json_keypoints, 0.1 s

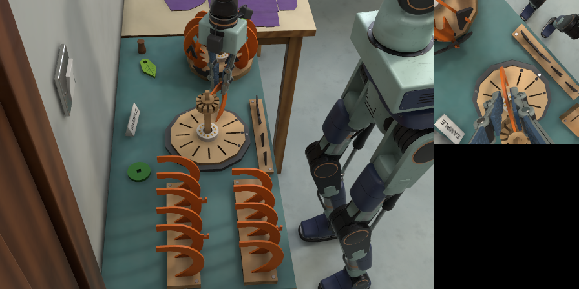R 441 -57 937, 4 4 -100, -79 61 0, 16. Base. Camera 641 892 1848, -13 -63 -76, -98 19 1
{"arm": {"points": [436.7, -62.6, 1057.1, 455.4, -68.3, 937.4, 426.9, -46.4, 937.3]}, "base": [0.0, 0.0, 0.000]}

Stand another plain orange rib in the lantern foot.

{"arm": {"points": [436.6, -62.5, 1060.1, 455.5, -68.3, 940.4, 426.9, -46.4, 940.3]}, "base": [0.1, 0.0, 0.000]}
